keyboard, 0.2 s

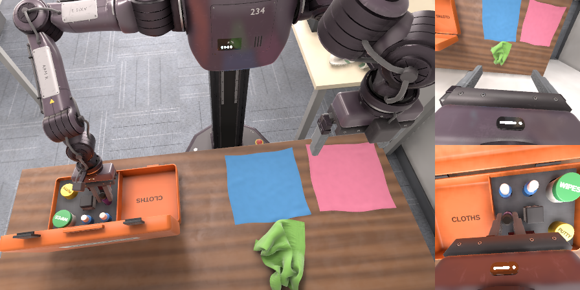R -368 872 325, 4 94 -34, -99 0 -11, 21. L 222 447 262, 0 100 0, 99 0 12, 110. Base. Camera 939, -1 86 51, 100 2 0

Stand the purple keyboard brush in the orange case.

R> d1 f5 w1 x2
